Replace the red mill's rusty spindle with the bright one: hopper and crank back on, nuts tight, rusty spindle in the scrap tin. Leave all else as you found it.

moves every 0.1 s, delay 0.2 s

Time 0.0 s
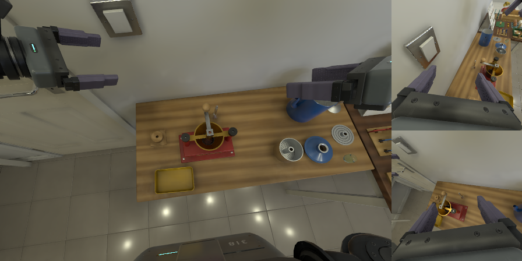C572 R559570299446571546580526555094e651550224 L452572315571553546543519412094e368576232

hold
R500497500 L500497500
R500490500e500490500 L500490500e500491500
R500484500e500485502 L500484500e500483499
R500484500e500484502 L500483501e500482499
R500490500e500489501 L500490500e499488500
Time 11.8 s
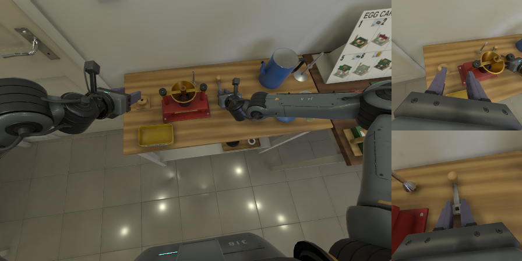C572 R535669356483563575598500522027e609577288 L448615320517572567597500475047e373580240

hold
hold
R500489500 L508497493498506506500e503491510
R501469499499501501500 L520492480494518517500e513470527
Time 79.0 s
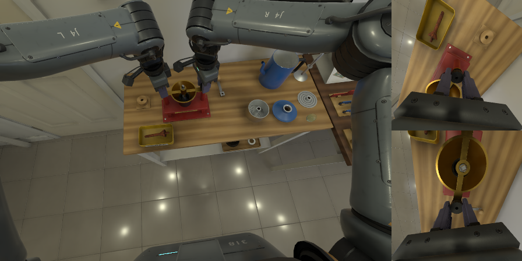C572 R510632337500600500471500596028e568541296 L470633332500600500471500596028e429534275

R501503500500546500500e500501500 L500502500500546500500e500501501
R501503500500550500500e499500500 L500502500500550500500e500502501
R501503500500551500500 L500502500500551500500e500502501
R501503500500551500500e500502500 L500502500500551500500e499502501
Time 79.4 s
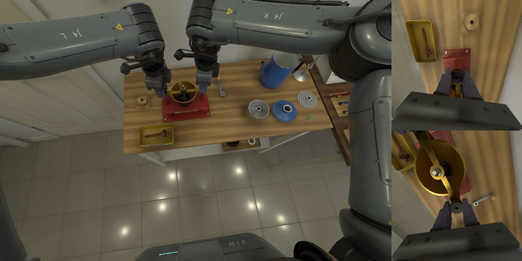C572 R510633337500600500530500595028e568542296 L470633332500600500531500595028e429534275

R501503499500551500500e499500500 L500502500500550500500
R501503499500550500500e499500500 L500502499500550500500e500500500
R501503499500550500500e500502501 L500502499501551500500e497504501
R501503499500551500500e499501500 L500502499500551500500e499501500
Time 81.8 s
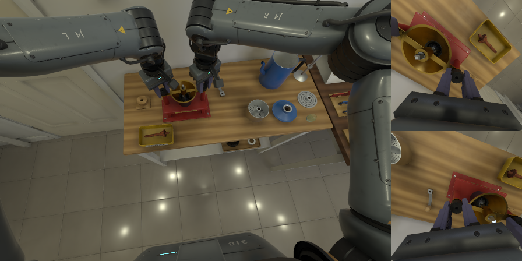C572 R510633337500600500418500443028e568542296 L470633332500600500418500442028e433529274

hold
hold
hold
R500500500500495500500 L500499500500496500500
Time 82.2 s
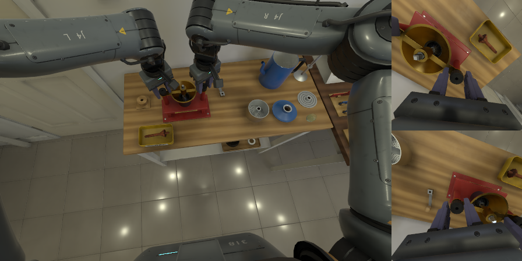C572 R510633337500600500418500443038e568543296 L470634332500600500419500442038e433530274

R500500500500477500500 L500499500500478500500
R499500500500457501500e496489497 L500500500500457500500
R500500500500448500500 L500500500500448500500
R500499500500447500500 L500500500500447500500
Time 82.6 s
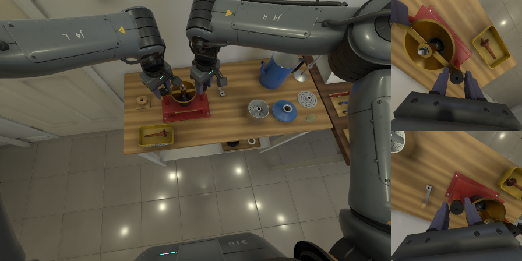C572 R510633337500600500452500413038e567540295 L470634332500600500452500412038e431532275

R500500500500448500500e494486495 L500500500500447500500
R500500500500448500500 L500500500500448500500
R500500500500447500500e497493497 L500501500500448500500
R500500500500447500500e500499499 L500501500500447500500
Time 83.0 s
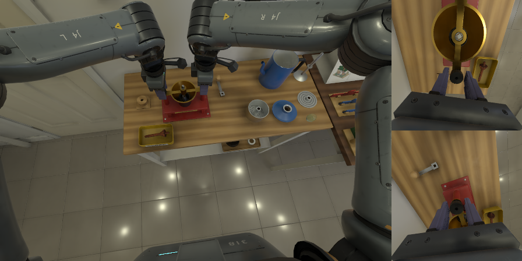C572 R510633337500600500530500405038e564535293 L471633332500600500530500405038e427538276

R500500500500447500500e501500500 L500500500500447500500
R500500500500447500500e501500500 L500500500500447500500e498505501
R500500501500447500500e501500500 L500500500500447500500e501499500
R500500500500447500500e501500500 L500500500500447500500e501500500
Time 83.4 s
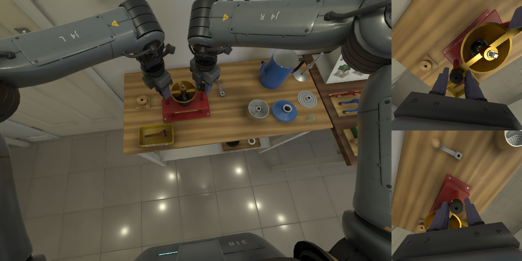C572 R510633337500600500585500448038e564534293 L470634332500600500585500448038e425543277

R500500500500447500500e501499500 L500500500500447500500e501499500
R500500500500447500500e500499500 L500500500500447500500e501500500
R500500500500447500500e500499500 L500500500500448500500e501499500
R500500500500447500500e501500500 L500500500500447500500e500502500
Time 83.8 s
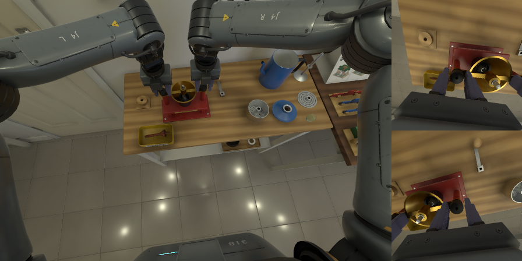C572 R510633337500600500596500527038e564534293 L471633332500600500596500527038e425542277

R500500500500448500500e501500500 L500500500500447500500e500501500
R500500500500447500500e500500500 L500500500500447500500e501499500
R500500500500447500500e500500500 L500500500500447500500e500500500
R500500500500447500500e500500500 L500500500500447500500e500499500
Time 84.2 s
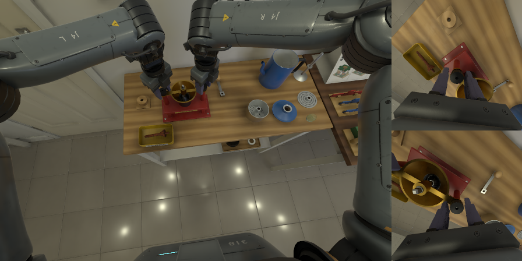C572 R510633337500600500547500588038e564534293 L470633332500600500547500588038e425542277

R500500500500447500500e500499500 L500500500500447500500e500500499
R500500500500447500500e500500500 L500500500500447500500e500499500
R500500500499447500500 L500500500500447499500e499501500
R500500500499447500500 L500499500500447499500e500502501
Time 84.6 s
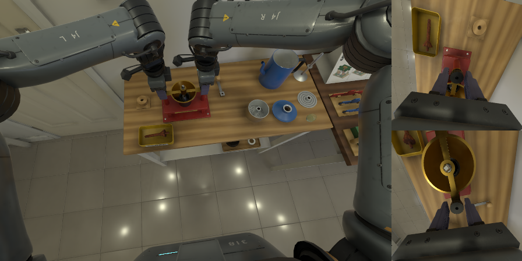C572 R510633337500600500468500595038e564534293 L470634332500600500468500595038e425542277

R500500500500447500500 L500500500499447500500e501500500
R500499500500451500500 L500500500500451500500e501499500
R500499500500470500500 L500500500500470500500
R500500500 L500500500500490500500
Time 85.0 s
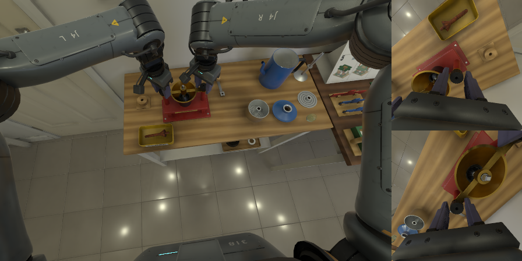C572 R510633337500600500410500543038e561529290 L471633332500600500410500543038e425542277

R500500500500499500500
R500500500500500500462 L500500500500501500462
hold
L500500500500500500500
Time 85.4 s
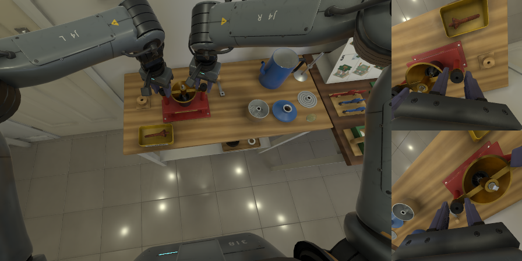C572 R510633337500600500406500535038e560528290 L471633332500600500406500535038e425543277

hold
hold
hold
R500500500500504500500 L500500500500504500500
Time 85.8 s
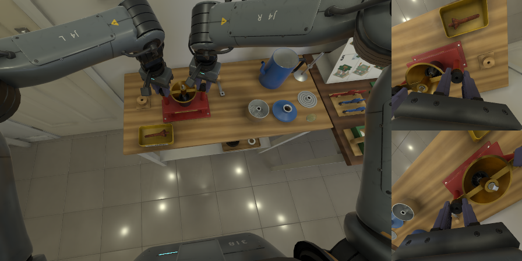C572 R510633337500600500406500535028e560528290 L470633332500600500406500535028e425543277

R500500500500523500500 L500500500500523500500
R500500500500543500500 L500500500500543500500e504489498
R500500500500551500500 L500501500500551500500
R501500500500552500500 L500501500500552500500
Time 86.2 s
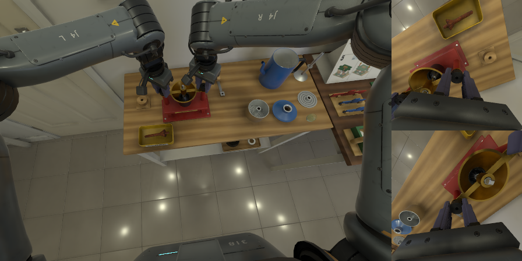C572 R510633337500600500424500565028e562531292 L470633332500600500424500565028e426541277

R501500500500553500500 L500501500500553500500e508486496
R501500500500553500500 L500501500500553500500
R501501500500553500500 L500501500500552500500e504493498
R501501500500553500500 L500501500500552500500
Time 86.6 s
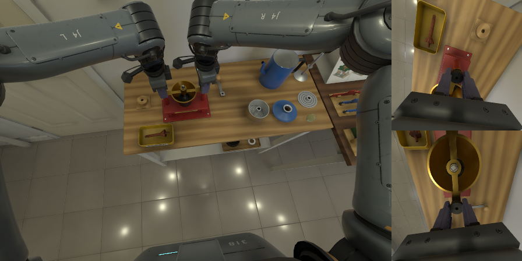C572 R510633337500600500495500600028e566536294 L471633332500600500495500600028e429534275

R501501500500553500500 L500501500500553500500e500498499
R501501500500553500500 L500501500501553500500e497503501
R501501499500553500500e502504501 L500501500501553500500e499501500
R501501499500553500500e500500500 L500501500500553500500e500499499
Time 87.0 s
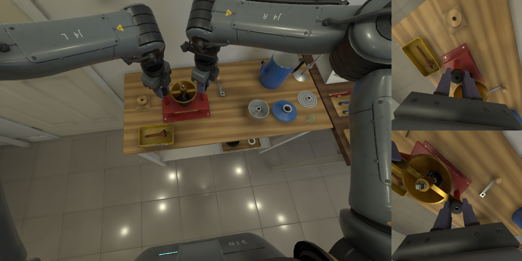C572 R510633337500600500569500572028e568543296 L470633332500600500569500573028e430534275

R501501499500552500500e500499500 L500501500500553500500e498502500
R501501499500552500500e500498500 L500501500500553500500e497504501
R500501499500553500500e500500500 L500501500500553500500
R500501499500553500500e500501500 L500501500500553500500e500499499
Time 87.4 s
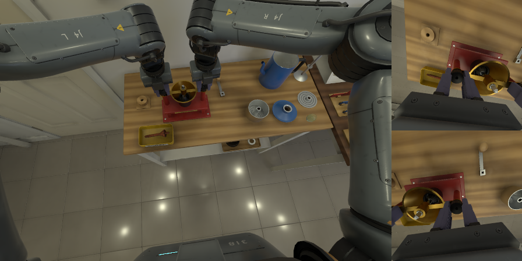C572 R510633337500600500600500500028e568542296 L470633332500600500600500499028e429534275

R500501499500553500500e500502501 L500501500500553500500e497503500
R500501499500553500500e500500500 L500501500500553500500
R500501499500553500500e499500500 L500501500500553500500e500499500
R500501499500553500500e499500500 L500501500500553500500e497504501
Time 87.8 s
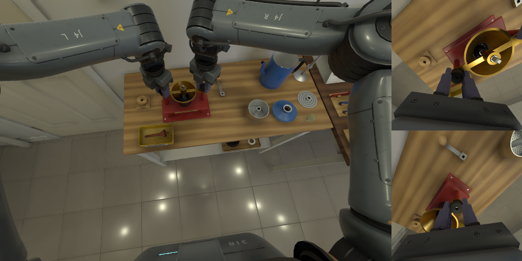C572 R510633337500600500560500420028e568542296 L470633332500600500560500420028e430533275

R500501499500553500500e499499500 L500501500500553500500
R500501500500553500500e499501500 L500501500500553500500e500499500
R500501500500553500500e499500500 L500501500500553500500
R500501500500553500500e501501500 L500501500500553500500
